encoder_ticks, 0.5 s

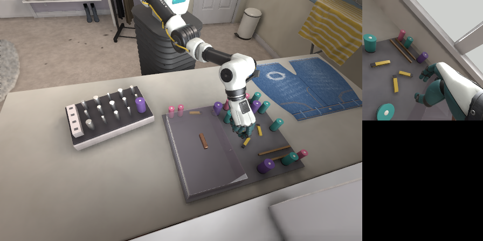R joints 70 -5 42 -9 -67 10, 764 -188 95, 0 0 -100, 100 -9 0, 40, tips 15 20 124, 24 74 125, 6 74 125, -10 40 66, -21 39 60. Torso joints 227. Base. Camera 894 -599 621, -43 39 -82, 58 81 8
2844,1988,2530,1949,1283,2158,40,15,20,124,24,74,125,6,74,125,-10,40,66,-21,39,60,227,0,0,2048

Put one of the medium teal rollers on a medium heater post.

2846,1986,2524,1947,1286,2160,40,15,19,124,24,74,125,6,74,125,-10,40,66,-21,39,59,227,34,92,2050
